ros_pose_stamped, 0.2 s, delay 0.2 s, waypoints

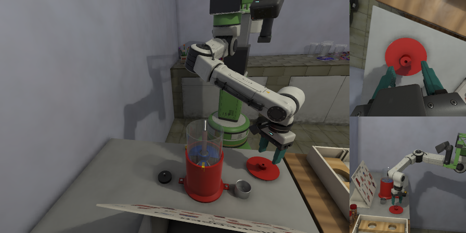R 763 299 84, 0 -1 -100, 68 73 -1, 55. Base. Camera 1300 225 536, -73 -45 -51, -48 87 -7
pose: {position: {x: 0.7634, y: 0.2991, z: 0.0844}, orientation: {x: 0.367, y: 0.930, z: -0.004, w: 0.000}}
gripper: {position: 0.0545}
base: {forward: 0.0000, left: 0.0000, turn_left: 0.000}

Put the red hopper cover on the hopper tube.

pose: {position: {x: 0.7623, y: 0.3004, z: 0.0787}, orientation: {x: 0.370, y: 0.929, z: -0.003, w: -0.004}}
base: {forward: 0.0000, left: 0.0002, turn_left: 0.000}
